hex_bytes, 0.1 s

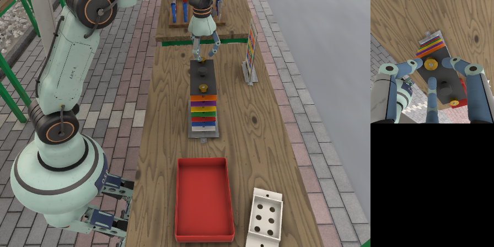R 35 560 868, 1 100 0, 54 -1 -84, 43, tips 0 -29 147, 25 15 146, -25 15 146. Base. Camera 823, -4 73 68, 100 5 0

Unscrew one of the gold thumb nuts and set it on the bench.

7F87F982B7FC7FCA59B1D800800800800800800800800800800800800
